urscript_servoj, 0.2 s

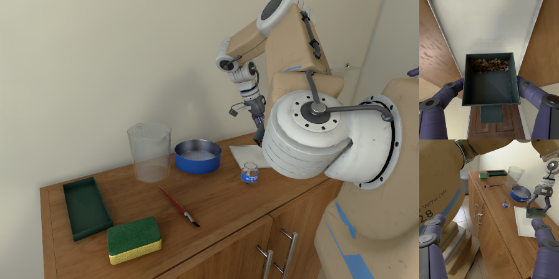R joints 107 40 -57 102 -64 52 164, 318 -68 327, -28 84 -47, 92 37 12, 126, tips 0 -74 146, 0 74 147. L joints 130 -1 141 79 72 27 46, 502 274 92, 15 -43 -89, 94 33 0, 65, tips 0 43 146, 0 -39 146. Torso joints 362. Camera -250 362 383, 90 13 -41, 16 -99 5
servoj([1.8629, 0.7016, -0.9925, 1.7736, -1.1108, 0.9006, 2.8575]) # right
rq_move(0) # right
set_thumb([0.000, -0.074, 0.146]) # right
set_index([0.000, 0.074, 0.147]) # right
servoj([2.2723, -0.0134, 2.4526, 1.3751, 1.2653, 0.4717, 0.7983]) # left
rq_move(123) # left
set_thumb([0.000, 0.043, 0.146]) # left
set_index([0.000, -0.039, 0.146]) # left
set_torso([0.362])

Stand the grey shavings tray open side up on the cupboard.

servoj([2.2726, -0.0135, 2.4515, 1.3772, 1.2655, 0.4709, 0.7964]) # left
rq_move(153) # left
set_thumb([0.000, 0.031, 0.144]) # left
set_index([0.000, -0.021, 0.143]) # left
